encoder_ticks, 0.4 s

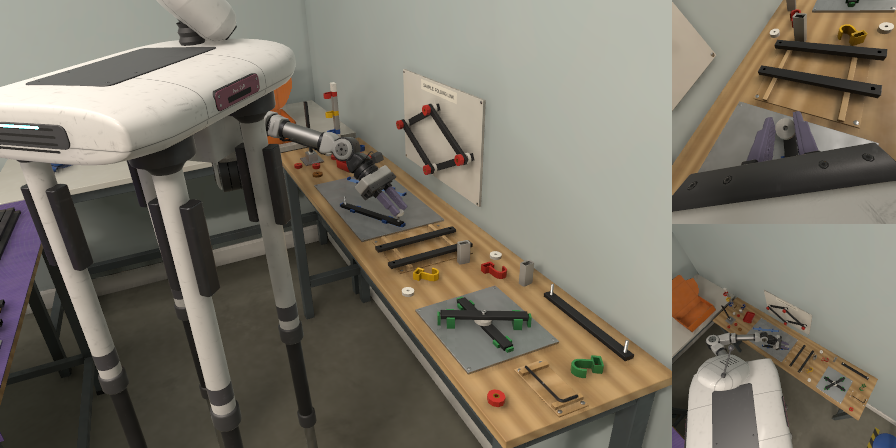R joints -38 95 103 133 76 30 25, 498 -319 57, -23 -73 -64, -96 30 0, 26. Torso joints 559. Base. Camera -767 -731 723, 80 38 -47, 39 -92 -9
1610,3125,3215,3563,2910,2387,2333,26,559,0,0,2048

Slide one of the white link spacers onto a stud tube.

1613,3120,3227,3560,2920,2382,2335,0,559,0,0,2048
